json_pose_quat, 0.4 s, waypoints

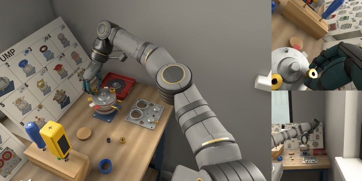R 534 -233 108, 0 0 -100, 34 94 0, 15, tips 13 25 104, 20 53 105, 6 52 106. Base. Camera 143 204 638, 33 -64 -69, -90 -43 -3
{"arm": {"position": [0.534, -0.233, 0.108], "rotation": [0.001, 0.172, 0.985, 0.000], "gripper": 0.015, "thumb": [0.013, 0.025, 0.104], "index": [0.020, 0.053, 0.105], "middle": [0.006, 0.052, 0.106]}, "base": [0.000, 0.000, 0.000]}

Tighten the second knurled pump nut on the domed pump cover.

{"arm": {"position": [0.535, -0.233, 0.107], "rotation": [0.001, 0.253, 0.967, -0.005], "gripper": 0.000, "thumb": [0.014, 0.035, 0.102], "index": [0.019, 0.049, 0.103], "middle": [0.005, 0.045, 0.103]}}
